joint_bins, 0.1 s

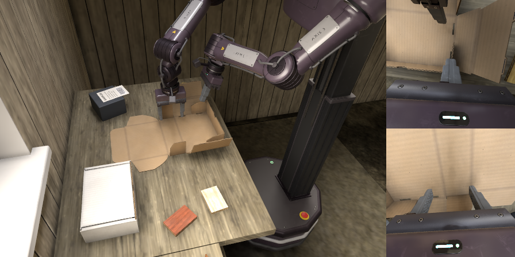R joints 68 2 -109 40 -62 -2 43, 542 -72 842, 0 -4 -100, 100 -1 0, 75. L joints 38 -3 -76 70 -63 -73 137, 403 -106 877, 34 7 -94, 4 -100 -6, 0. Torso joints 887. Base. Camera 686 805 1565, -19 -72 -67, -97 25 1

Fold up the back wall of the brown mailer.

129 136 129 134 130 128 126 174 128 128 128 128 128 128 128 3 128 128 128 128
